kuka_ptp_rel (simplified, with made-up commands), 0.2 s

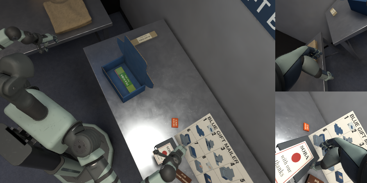R joints 122 119 76 106 71 9 -95, 314 -562 927, -2 -1 -100, 98 -19 -1, 60, tips 13 3 105, 17 75 106, 3 75 105, -11 75 102. L joints 110 98 80 127 67 14 -65, 397 398 960, 0 1 -100, -100 1 0, 70, tips 13 2 104, 18 -81 106, 3 -80 106, -10 -81 102. Torso joints 735. Base. Camera 56 -449 2097, 33 20 -92, 59 -81 4

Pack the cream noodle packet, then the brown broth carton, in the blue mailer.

R: PTP_REL {A1 -2.29, A2 1.38, A3 1.99, A4 -10.84, A5 -0.88, A6 -6.60, A7 -13.53}
R: GRIP(59.2)
L: PTP_REL {A1 -0.09, A2 0.07, A3 -0.13, A4 0.02, A5 -0.21, A6 0.10, A7 -0.11}
L: GRIP(70.1)
SET_torso({t1 0.9})
